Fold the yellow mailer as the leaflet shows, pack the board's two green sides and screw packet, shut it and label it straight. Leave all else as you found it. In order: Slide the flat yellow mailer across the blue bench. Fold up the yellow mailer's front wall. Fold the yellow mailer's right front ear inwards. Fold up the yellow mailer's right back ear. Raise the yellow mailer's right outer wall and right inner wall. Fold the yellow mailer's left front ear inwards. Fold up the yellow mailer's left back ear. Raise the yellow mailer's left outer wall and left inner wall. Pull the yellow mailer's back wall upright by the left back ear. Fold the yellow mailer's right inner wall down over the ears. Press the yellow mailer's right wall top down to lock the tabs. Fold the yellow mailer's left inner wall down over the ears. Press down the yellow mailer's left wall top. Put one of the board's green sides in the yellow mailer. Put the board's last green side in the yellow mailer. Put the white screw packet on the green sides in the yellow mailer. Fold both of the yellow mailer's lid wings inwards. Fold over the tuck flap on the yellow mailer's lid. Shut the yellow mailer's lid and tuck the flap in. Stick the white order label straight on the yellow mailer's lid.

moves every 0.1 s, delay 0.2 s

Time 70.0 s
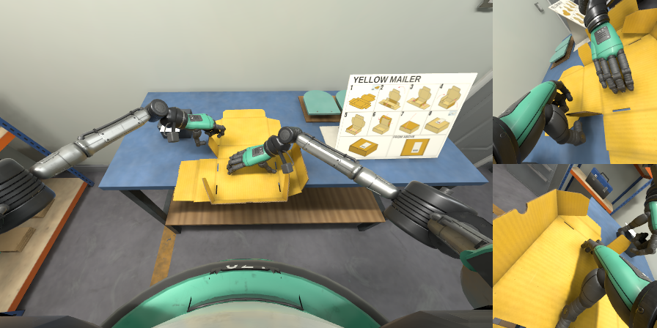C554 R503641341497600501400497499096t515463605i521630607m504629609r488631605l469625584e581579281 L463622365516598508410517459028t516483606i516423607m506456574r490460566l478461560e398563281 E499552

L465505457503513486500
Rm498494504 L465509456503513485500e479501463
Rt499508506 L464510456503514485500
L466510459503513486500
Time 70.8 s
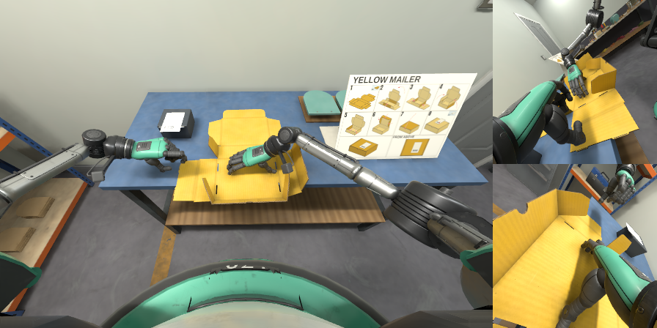C554 R503641341498600501400498499096t515463605i521630607m504629608r488631605l469625584e581579282 L439620333549587506414549490028t516483606i516423607m506456574r490460566l478461560e380563255 E499552

hold
Rm498495504 L500502502499500500500
Rm498496504 Lt501501501i499499502m500500501
Lt502505508i499493510m500499511r500500503l501501501
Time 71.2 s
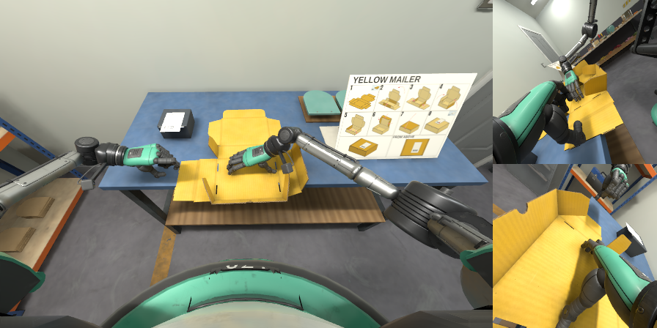C554 R503641341498600501400498499096t515463605i521630607m504629608r488631605l469625584e581579282 L436621329553585505415553494028t516483606i516423607m506456574r490460566l478461560e380563254 E499552

Lt503513515i501482517m499490532r499499525l502503513
Lt499523516i503476514m498461547r497475550l499491538
Rm498496503 Lt497522509i504480506m498441539r496442551l494460547
Rt500507506 Lt498517502m499447520r498440532l491434529
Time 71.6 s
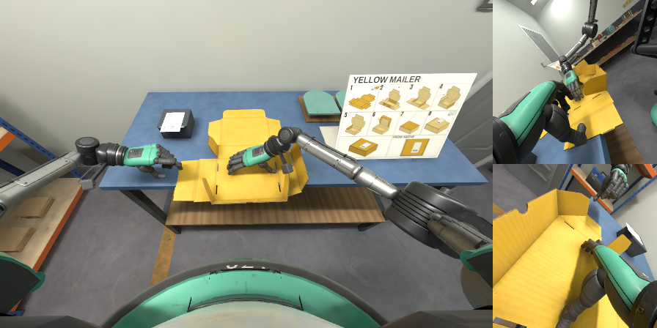C554 R503641341498600501400498499096t514463605i521630607m504630609r488631605l469625584e581579282 L436621329553585505416553493045t518491618i516409622m505454596r490462580l480464567e380563254 E499552

Rm498497503 Lt499507499i503497500m500470503r500455507l494443506
Lt500503499i502499500m500489499l498472495
Lm500497499r500492498l500491495
R500506499 Lt500494501i500510501m500506500r500505499l501506503
